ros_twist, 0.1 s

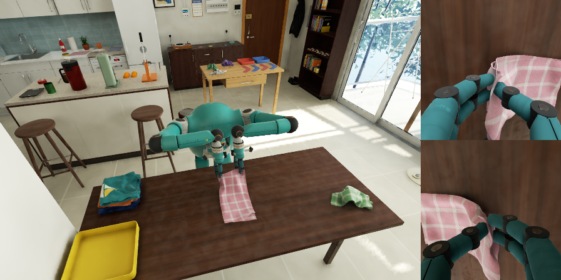R 449 -56 112, 21 0 -98, -98 -1 -21, 0, tips 0 -10 144, 12 4 146, -12 6 146. L 445 62 113, 21 1 -98, 98 0 21, 0, tips 0 11 146, 12 -4 147, -12 -6 147. Base. Camera 1296 -240 959, -81 14 -58, 20 98 -5

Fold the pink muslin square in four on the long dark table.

right_twist: {linear: {x: -0.108, y: 0.000, z: -0.109}, angular: {x: 0.03, y: 0.27, z: 0.01}}
right_gripper: {position: 0.000}
right_thumb: {thumb_x: 0.000, thumb_y: 0.000, thumb_z: 0.000}
right_index: {index_x: 0.000, index_y: 0.000, index_z: 0.000}
right_middle: {middle_x: 0.000, middle_y: 0.000, middle_z: 0.000}
left_twist: {linear: {x: -0.107, y: -0.001, z: -0.110}, angular: {x: -0.02, y: 0.26, z: 0.08}}
left_gripper: {position: 0.000}
left_thumb: {thumb_x: 0.000, thumb_y: 0.000, thumb_z: 0.000}
left_index: {index_x: 0.000, index_y: 0.000, index_z: 0.000}
left_middle: {middle_x: 0.000, middle_y: 0.000, middle_z: 0.000}
cmd_vel: {linear: {x: 0.000, y: 0.000}, angular: {z: 0.00}}
